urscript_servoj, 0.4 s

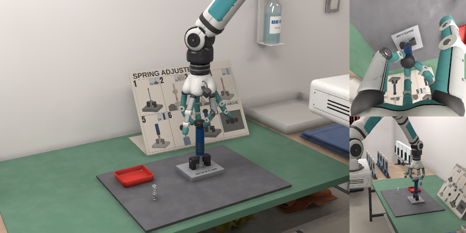R joints -34 43 98 0 39 15, 522 313 940, 0 0 -100, 94 34 0, 30, tips 0 -23 146, 95 -31 142, 13 19 147, -14 19 146, -97 -31 142. Torso joints 779. Camera -653 934 1417, 86 -39 -33, -42 -91 -2
servoj([-0.5969, 0.7421, 1.7075, -0.0079, 0.6877, 0.2609])
rq_move(206)
set_thumb([0.000, -0.023, 0.146])
set_index([0.095, -0.031, 0.142])
set_middle([0.013, 0.019, 0.147])
set_ring([-0.014, 0.019, 0.146])
set_little([-0.097, -0.031, 0.142])
set_torso([0.779])

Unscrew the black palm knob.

servoj([-0.5974, 0.7395, 1.7066, -0.0050, 0.6896, -0.5850])
rq_move(230)
set_thumb([0.000, -0.013, 0.141])
set_index([0.090, -0.029, 0.145])
set_middle([0.009, 0.010, 0.142])
set_ring([-0.007, 0.012, 0.142])
set_little([-0.100, -0.032, 0.141])
